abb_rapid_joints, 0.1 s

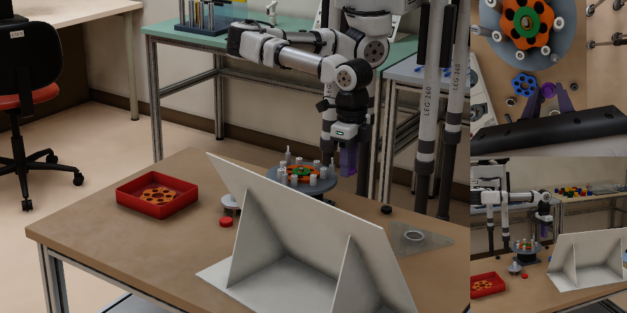R joints 39 99 -88 118 -81 88 -11, 640 155 909, 0 0 -100, -100 0 0, 29. Torso joints 603. Base. Camera 2000 778 1591, -75 -52 -40, -56 83 -1
MoveAbsJ [38.5,98.9,-87.7,118.1,-81.3,87.6,-10.6], vmax, fine, tool0;
g_MoveTo 28.6;
Set_torso [603.2];
Set_base [0.0,0.0,0.0];

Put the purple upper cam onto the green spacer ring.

MoveAbsJ [44.8,100.4,-83.4,118.6,-77.8,90.7,-15.6], vmax, fine, tool0;
g_MoveTo 0.0;
Set_torso [598.2];
Set_base [-0.1,-0.1,0.0];
